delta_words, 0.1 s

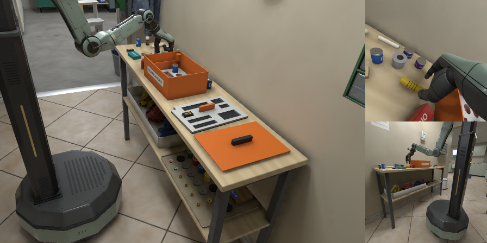R -75 591 1617, -4 100 9, 92 1 38, 24, tips 19 26 149, 19 86 151, 8 52 89, -14 49 80. Base. Camera 1471, 3 55 83, 100 -6 0

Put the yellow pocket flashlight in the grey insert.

R down 19 away 1 tipaway 0 close 1t500500500i500499500m500500500r500500500
